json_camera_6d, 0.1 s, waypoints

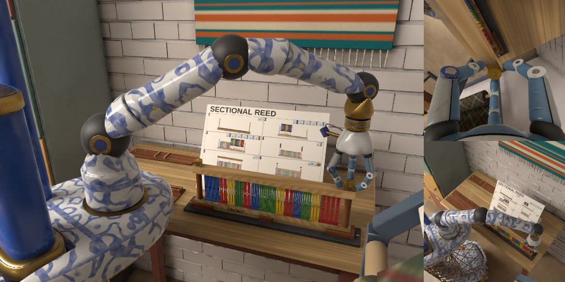R 362 106 964, 3 92 39, 99 -9 12, 40, tips 0 -28 146, 25 14 146, -23 13 146. Base. Camera 664, -3 -92 -39
{"arm": {"position": [0.362, 0.106, 0.964], "rotation": [-0.143, -0.377, 0.915, 0.989, -0.087, 0.119], "gripper": 0.040, "thumb": [0.000, -0.028, 0.146], "index": [0.025, 0.014, 0.146], "middle": [-0.023, 0.013, 0.146]}, "base": [0.000, 0.000, 0.000]}

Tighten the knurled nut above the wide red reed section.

{"arm": {"position": [0.361, 0.106, 0.963], "rotation": [-0.724, -0.241, 0.646, 0.689, -0.302, 0.659], "gripper": 0.040, "thumb": [0.000, -0.028, 0.146], "index": [0.025, 0.015, 0.146], "middle": [-0.023, 0.014, 0.146]}, "base": [0.000, 0.000, 0.000]}
